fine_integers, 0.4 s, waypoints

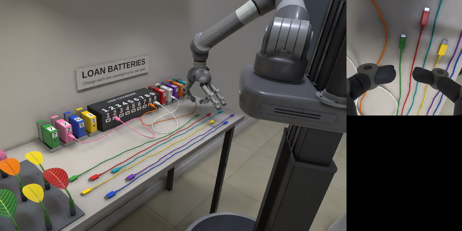R 324 -342 86, -6 2 -100, -93 35 7, 22, tips 0 -24 158, 30 124 157, 0 22 160, -30 125 157. Base. Camera 223 848 608, 16 -88 -46, -97 -22 8
32380,-34206,8552,17613,-25510,-827,2242,0,-2396,15784,3034,12436,15679,0,2176,16018,-3034,12459,15685,0,0,0

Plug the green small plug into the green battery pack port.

32216,-33840,7338,17297,-25777,-864,2210,0,-2384,15789,3034,12442,15672,0,2223,16039,-3034,12513,15728,0,0,1
